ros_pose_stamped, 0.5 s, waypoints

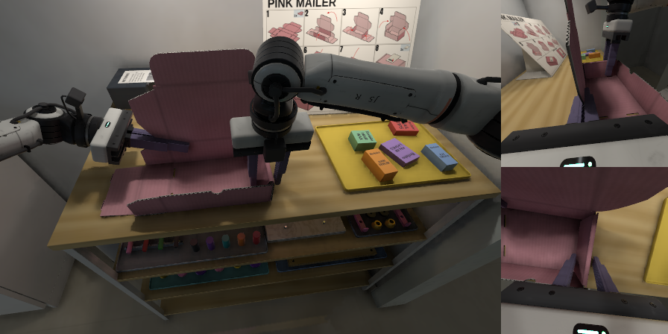R 462 -87 27, 13 -1 -99, -1 -100 1, 41. L 563 86 55, -2 -95 -31, -100 1 4, 3. Head -8 48. Camera 147 -11 424, 66 -9 -74, -14 -99 0
right_pose: {position: {x: 0.4615, y: -0.0867, z: 0.0273}, orientation: {x: 0.998, y: -0.004, z: 0.065, w: 0.003}}
right_gripper: {position: 0.0412}
left_pose: {position: {x: 0.5634, y: 0.0856, z: 0.0548}, orientation: {x: 0.576, y: -0.567, z: 0.402, w: 0.430}}
left_gripper: {position: 0.0027}
head: {pan: -0.139, tilt: 0.840}

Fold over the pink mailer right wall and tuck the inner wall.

right_pose: {position: {x: 0.4613, y: -0.0909, z: 0.0280}, orientation: {x: 0.998, y: 0.001, z: 0.065, w: 0.003}}
right_gripper: {position: 0.0012}
left_pose: {position: {x: 0.5632, y: 0.0872, z: 0.0521}, orientation: {x: 0.575, y: -0.570, z: 0.400, w: 0.429}}
left_gripper: {position: 0.0000}
head: {pan: -0.139, tilt: 0.839}
